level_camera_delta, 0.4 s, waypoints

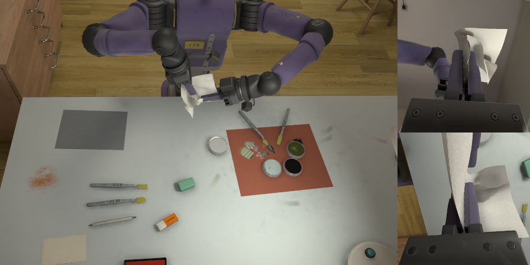R 49 735 628, 43 90 -2, 8 -6 -99, 2. L 90 757 624, -90 43 4, -5 0 -100, 3. Camera 958, 8 83 55, 100 -9 0

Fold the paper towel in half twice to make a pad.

R500501501501499500498 L504496498499499493502
